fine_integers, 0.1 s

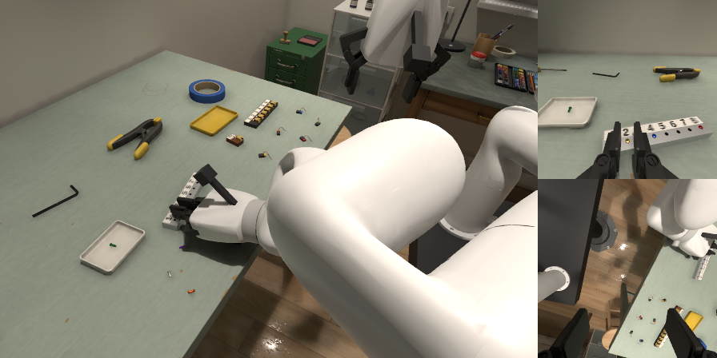R 352 -171 1108, 4 8 -100, 96 29 6, 89. L 641 -3 858, 95 -8 -29, -8 -100 1, 16. Camera 368 387 1362, 20 -72 -67, -94 -34 7
35165,-17124,110752,-18621,-25082,-1418,8900,64122,-326,85807,24781,-858,18420,1603

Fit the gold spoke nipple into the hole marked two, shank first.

35158,-17121,110757,-18621,-25083,-1420,8900,63968,-515,87793,24911,-828,18199,1600
